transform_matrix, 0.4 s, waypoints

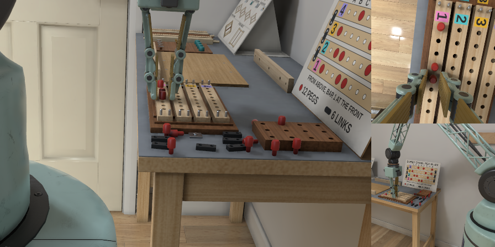R 767 -224 52, 0 0 -100, -1 -100 0, 24. Camera -285 -147 327, 94 -12 -32, -10 -99 6
matrix: 1.000 -0.008 -0.001 0.767 -0.008 -1.000 -0.001 -0.224 -0.001 0.001 -1.000 0.052; gripper: 0.024

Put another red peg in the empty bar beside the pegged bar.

matrix: 1.000 -0.008 -0.001 0.760 -0.008 -1.000 0.000 -0.234 -0.001 0.000 -1.000 0.073
